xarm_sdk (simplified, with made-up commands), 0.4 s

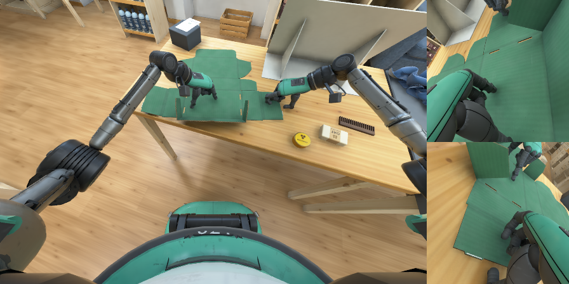R 560 -260 -1, 3 9 -100, 22 97 10, 30, tips 16 16 107, 16 79 108, 6 44 74, -10 40 66, -22 39 60. L 575 34 14, 2 -1 -100, -43 90 -2, 65, tips 14 9 124, 14 -97 126, 6 -45 63, -10 -42 56, -22 -42 51. Base. Head 0 50. Camera 169 0 457, 45 0 -89, 0 -100 0
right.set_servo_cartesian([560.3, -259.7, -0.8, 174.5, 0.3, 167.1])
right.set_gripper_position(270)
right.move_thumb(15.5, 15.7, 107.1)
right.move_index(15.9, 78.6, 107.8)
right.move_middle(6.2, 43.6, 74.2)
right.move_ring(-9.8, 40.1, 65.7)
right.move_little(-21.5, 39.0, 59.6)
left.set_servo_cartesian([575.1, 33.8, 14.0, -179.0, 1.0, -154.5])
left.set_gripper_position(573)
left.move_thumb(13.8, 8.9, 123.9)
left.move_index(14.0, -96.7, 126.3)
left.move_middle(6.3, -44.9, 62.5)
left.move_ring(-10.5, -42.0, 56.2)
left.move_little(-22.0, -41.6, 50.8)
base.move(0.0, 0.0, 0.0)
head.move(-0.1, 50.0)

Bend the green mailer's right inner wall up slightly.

right.set_servo_cartesian([565.3, -244.3, -5.5, 174.2, -0.2, 167.1])
right.set_gripper_position(273)
right.move_thumb(15.4, 15.4, 107.6)
right.move_index(15.3, 78.6, 107.6)
right.move_middle(6.2, 43.3, 74.2)
right.move_ring(-9.9, 40.5, 65.8)
right.move_little(-21.1, 39.1, 59.9)
left.set_servo_cartesian([574.6, 36.9, -7.2, -179.8, 0.2, -154.6])
left.set_gripper_position(438)
left.move_thumb(15.4, -5.1, 127.2)
left.move_index(14.9, -88.8, 128.1)
left.move_middle(6.3, -45.2, 63.2)
left.move_ring(-10.7, -42.2, 56.0)
left.move_little(-21.6, -41.6, 50.7)
base.move(0.1, 0.0, 0.0)
head.move(0.0, 50.0)
